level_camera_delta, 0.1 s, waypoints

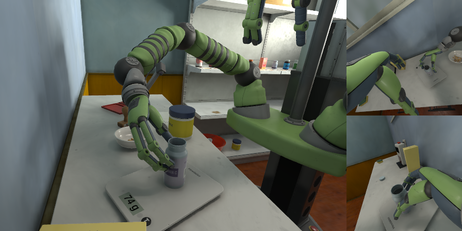R 15 234 391, 66 71 -26, -30 -7 -95, 69, tips 16 -1 145, 23 83 144, 6 82 144. L 177 -13 372, 0 100 0, 85 0 53, 118, tips 15 27 141, 23 -110 144, 6 -110 144. Camera 318, 2 35 94, 100 -7 0

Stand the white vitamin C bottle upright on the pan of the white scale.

R464469511500500500526t499487499i500513499m500514500 L500500499
